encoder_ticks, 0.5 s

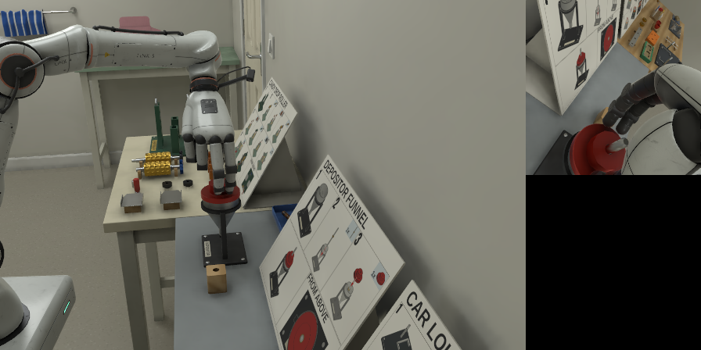R joints -38 18 81 -74 123 76, 539 217 187, -2 1 -100, 16 -99 -1, 62, tips 21 24 177, 34 106 178, 9 108 178, -14 59 85, -31 57 77. Torso joints 384. Base. Camera 607 -901 675, 2 92 -40, 100 -3 -2
1618,2252,2975,1206,3447,2913,62,21,24,177,34,106,178,9,108,178,-14,59,85,-31,57,77,384,0,0,2048

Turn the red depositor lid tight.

1608,2126,3143,1292,3149,2838,61,21,25,177,33,107,178,9,108,178,-14,57,93,-30,56,83,384,0,0,2048
